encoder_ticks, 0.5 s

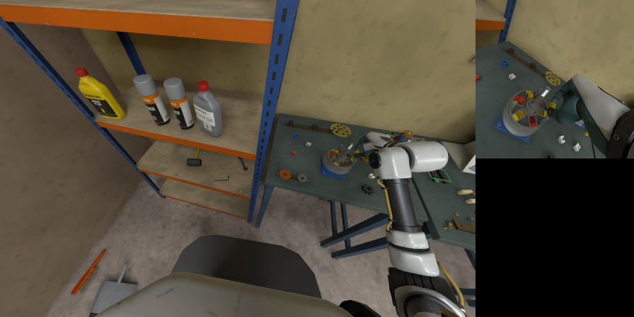R joints 16 37 110 28 -70 19, 541 -388 131, 26 3 -97, 96 -10 25, 2, tips 15 34 124, 16 58 125, 7 45 63, -10 42 56, -22 42 51. Torso joints 360. Base. Head 9 51. Camera 80 7 604, 60 10 -79, 15 -99 -1
2225,2466,3302,2363,1255,2267,2,15,34,124,16,58,125,7,45,63,-10,42,56,-22,42,51,360,0,0,2048,2148,2625

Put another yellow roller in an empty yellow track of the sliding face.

2200,2446,3277,2368,1312,2229,0,16,46,121,18,49,122,7,45,63,-10,42,56,-22,42,51,360,0,0,2048,2148,2625
